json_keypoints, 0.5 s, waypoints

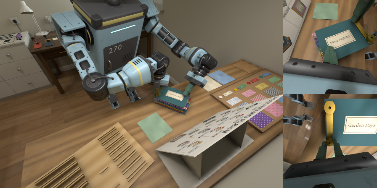R 436 -19 72, -1 -1 -100, 86 52 -1, 22. L 548 99 68, -6 -69 -72, -96 25 -16, 0. Base. Camera 803 -449 600, -55 47 -69, 67 74 -3
{"right": {"points": [436.6, -17.3, 192.2, 417.8, -29.8, 72.5, 454.1, -7.9, 72.0]}, "left": {"points": [555.0, 182.4, 154.1, 538.8, 101.8, 66.0, 558.0, 96.9, 69.3]}, "base": [0.0, 0.0, 0.000]}

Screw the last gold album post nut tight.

{"right": {"points": [437.3, -16.1, 192.4, 440.6, -45.8, 72.7, 433.1, 11.2, 72.2]}, "left": {"points": [554.7, 181.4, 151.3, 538.3, 101.1, 63.0, 557.4, 96.2, 66.2]}, "base": [0.0, -0.1, 0.000]}
